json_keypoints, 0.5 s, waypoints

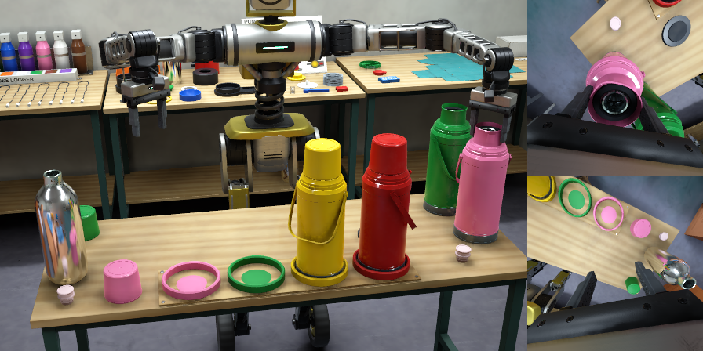R 492 -381 410, 0 0 -100, 59 -81 0, 68. L 463 530 318, -1 -1 -100, -75 -66 1, 75. Base. Camera 2063 -329 973, -90 13 -41, 15 99 -1
{"right": {"points": [491.2, -381.4, 529.6, 465.8, -345.5, 409.6, 517.6, -416.7, 409.7]}, "left": {"points": [463.4, 531.1, 437.5, 426.9, 499.2, 317.9, 498.5, 561.6, 317.2]}, "base": [0.0, 0.0, 0.000]}

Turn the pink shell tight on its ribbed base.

{"right": {"points": [492.6, -380.3, 529.7, 467.0, -344.5, 409.7, 518.8, -415.7, 409.7]}, "left": {"points": [463.3, 531.4, 431.2, 422.5, 542.8, 311.2, 504.5, 521.3, 311.2]}, "base": [-0.4, 0.0, 0.000]}
